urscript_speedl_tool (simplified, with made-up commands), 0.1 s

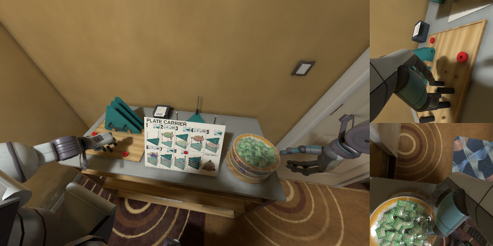R 460 499 268, -58 71 41, 59 71 -40, 48, tips 22 24 153, 30 92 155, 6 93 154. L -469 617 421, -41 85 33, -63 0 -77, 17, tips 21 -32 153, 28 -84 155, 9 -55 82. Base. Head 22 46. Camera 708, 0 72 70, 100 0 0

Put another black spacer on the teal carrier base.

right: speedl(in_tool([0.000, 0.000, 0.000, 0.00, 0.00, 0.00]), a=5)
right: rq_move(152)
right: set_thumb([0.000, 0.000, 0.000])
right: set_index([0.000, 0.000, 0.000])
right: set_middle([0.000, 0.000, 0.000])
left: speedl(in_tool([0.043, -0.004, 0.079, 0.00, 0.00, 0.00]), a=5)
left: rq_move(231)
left: set_thumb([0.001, -0.039, -0.008])
left: set_index([0.000, 0.039, -0.010])
left: set_middle([0.001, 0.000, -0.019])
set_base([0.000, 0.000, 0.00])
set_head([0.00, 0.00])
